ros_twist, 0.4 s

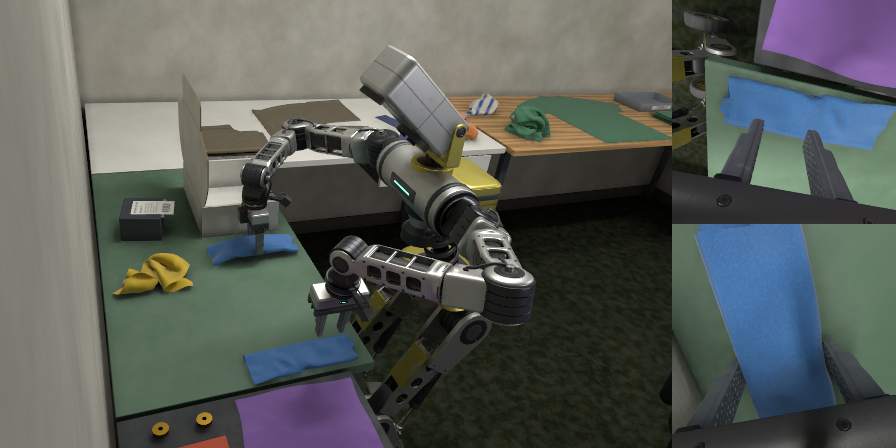R 394 -250 33, -5 0 -100, 1 100 0, 72. L 368 222 114, 0 -18 -98, 100 -1 0, 39. Base. Camera 790 1038 895, -38 -78 -50, -92 38 11

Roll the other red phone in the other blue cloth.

right_twist: {linear: {x: 0.000, y: -0.035, z: -0.034}, angular: {x: 0.00, y: 0.00, z: 0.00}}
right_gripper: {position: 0.066}
left_twist: {linear: {x: 0.000, y: 0.000, z: 0.000}, angular: {x: 0.00, y: 0.00, z: 0.00}}
left_gripper: {position: 0.039}
cmd_vel: {linear: {x: 0.000, y: 0.000}, angular: {z: 0.000}}
